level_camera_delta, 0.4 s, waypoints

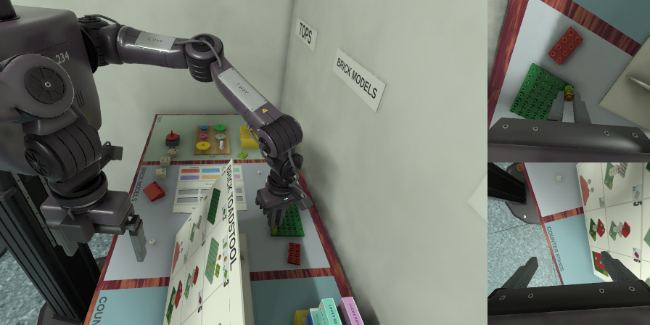R -217 415 299, 0 100 0, 100 0 -6, 110. L 110 590 530, 0 100 0, -89 0 -46, 15. Base. Camera 642, 2 59 80, 100 -4 0

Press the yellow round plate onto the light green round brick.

R500500500500500500500 L501506499500500500486 B500500500
